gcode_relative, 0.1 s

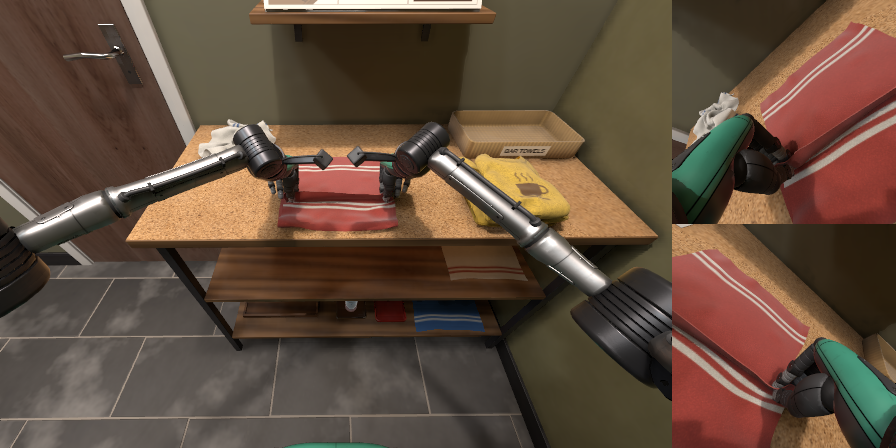R 646 -117 827, 2 0 -100, 100 4 2, 0, tips 15 41 124, 21 51 126, 2 47 125, -13 47 122, -28 49 109. L 645 102 825, 4 0 -100, -100 5 -4, 0, tips 14 -42 124, 21 -50 126, 3 -50 125, -13 -47 122, -28 -49 109. Base. Head 0 38. Camera 158 0 1257, 68 0 -74, 0 -100 0

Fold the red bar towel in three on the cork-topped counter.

G4 P0
